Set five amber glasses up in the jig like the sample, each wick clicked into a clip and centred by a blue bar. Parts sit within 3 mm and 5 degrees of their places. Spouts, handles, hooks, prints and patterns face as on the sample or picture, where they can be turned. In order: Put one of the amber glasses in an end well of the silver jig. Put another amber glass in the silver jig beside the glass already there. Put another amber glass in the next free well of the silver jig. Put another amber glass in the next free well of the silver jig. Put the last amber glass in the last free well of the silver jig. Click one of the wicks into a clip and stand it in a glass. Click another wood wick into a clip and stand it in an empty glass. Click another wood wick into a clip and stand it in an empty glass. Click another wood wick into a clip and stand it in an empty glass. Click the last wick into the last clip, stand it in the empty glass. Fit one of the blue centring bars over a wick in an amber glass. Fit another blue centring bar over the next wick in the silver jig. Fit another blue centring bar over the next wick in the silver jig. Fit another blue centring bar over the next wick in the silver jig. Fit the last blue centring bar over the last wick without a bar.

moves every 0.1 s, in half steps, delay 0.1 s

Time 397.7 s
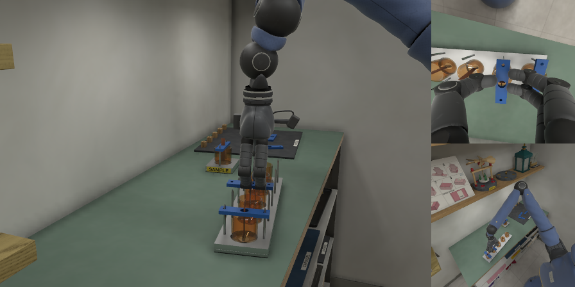C515 R521576463500600500479500402017t500478659i515518660m485518660e558435551

hold
hold
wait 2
R504502498
R504506498
R502512500
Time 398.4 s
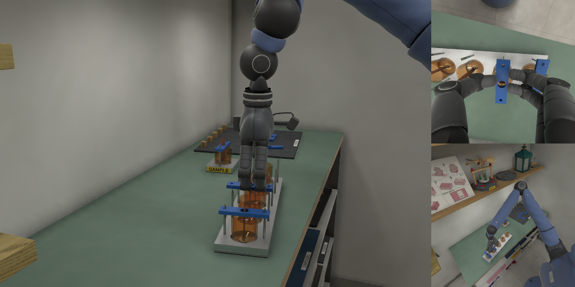C515 R521577463500600500479500402017t500478659i515518660m485518660e557436551

R502514500
R502514498
R502514498
R502512500
R502508500
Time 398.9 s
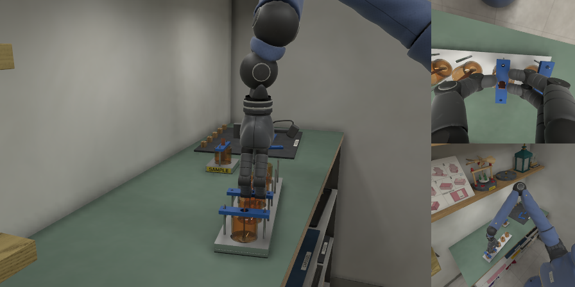C515 R521582463500600500479500402017t500478659i515518660m485518660e555438550

hold
R502500498
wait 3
Rt500503499i500498500m500498500
Rt500501500i500499500m500499500
Rt500498500i500502500m500502500
Rt500497500i500503500m500503500
Rt500495500i500505500m500505500
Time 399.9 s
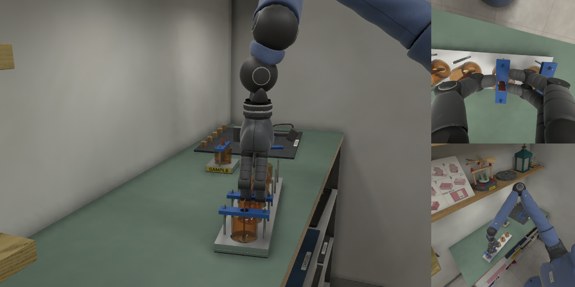C515 R521583463500600500479500402018t500477659i515518660m485518660e554438550

Rt500495500i500507500m500507500
Rm500506500
Rt500499500
hold
Ri500501500
